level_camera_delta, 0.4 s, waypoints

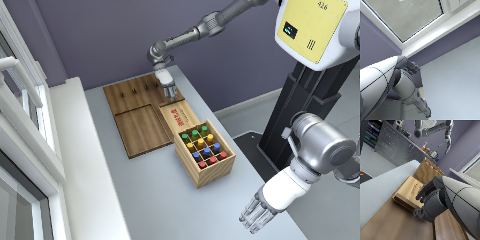R -41 901 925, 12 96 -25, 39 -28 -88, 25, tips 15 30 134, 25 71 136, 7 71 135, -11 43 71. L 216 632 246, 0 100 0, 81 0 58, 104, tips 9 10 133, 25 -112 135, 7 -113 135, -11 -113 131. Base. Camera 964, 0 76 65, 100 0 0

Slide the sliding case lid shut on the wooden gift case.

R503525493500500501499t500500500m500500500r500501500 L500500500 B500500500
